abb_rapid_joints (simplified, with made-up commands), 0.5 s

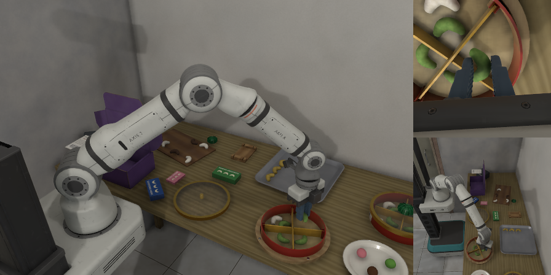R joints 55 51 81 1 47 -120, 425 -521 63, 1 0 -100, 90 -43 1, 21. Torso joints 519. Base. Camera -420 -696 835, 74 45 -51, 50 -87 -4
MoveAbsJ [55.2,51.3,81.4,0.7,46.6,-119.9], v10, fine, tool0;
g_MoveTo 21.1;
Set_torso [518.7];
Set_base [0.0,0.0,0.0];

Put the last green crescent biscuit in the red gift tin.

MoveAbsJ [55.3,55.3,81.3,0.6,43.0,-122.6], v100, fine, tool0;
g_MoveTo 20.1;
Set_base [-0.1,0.0,0.0];
